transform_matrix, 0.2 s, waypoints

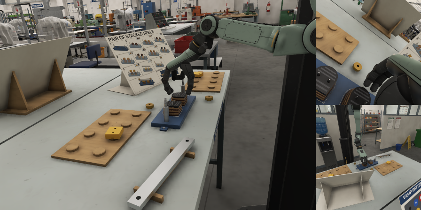R 215 -368 68, 0 0 -100, 56 -83 0, 55, tips 20 19 149, 31 93 150, 8 93 150, -14 48 80. Base. Camera 748 337 368, -48 -79 -38, -84 54 -7
matrix: 0.827 0.562 -0.002 0.215 0.562 -0.827 0.001 -0.368 -0.001 -0.002 -1.000 0.068; gripper: 0.055; thumb: 0.020 0.019 0.149; index: 0.031 0.093 0.150; middle: 0.008 0.093 0.150; ring: -0.014 0.048 0.080
base: 0.000 0.000 0.000

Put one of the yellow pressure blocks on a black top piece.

matrix: 0.925 0.380 -0.001 0.188 0.380 -0.925 0.002 -0.388 0.000 -0.003 -1.000 0.083; gripper: 0.051; thumb: 0.020 0.023 0.148; index: 0.030 0.091 0.150; middle: 0.008 0.092 0.150; ring: -0.014 0.049 0.079
base: 0.000 0.000 0.001
